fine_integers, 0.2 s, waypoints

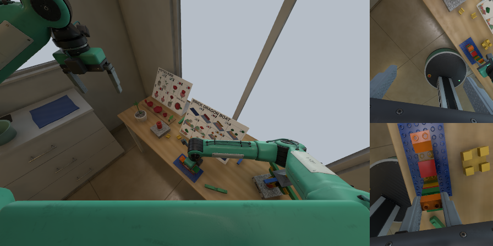R 404 -50 118, 0 -1 -100, 74 -67 1, 31. L 491 286 578, 0 0 -100, 0 -100 0, 110. Base. Camera 132 1 827, 64 0 -77, 0 -100 0
40370,-5021,11753,28688,12653,-20,3107,49059,28641,57760,31406,6,-32,11000,0,0,0

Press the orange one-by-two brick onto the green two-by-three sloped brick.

40463,-4850,11482,28683,12660,-12,2108,49045,28640,57763,31410,5,-25,11000,10,12,3
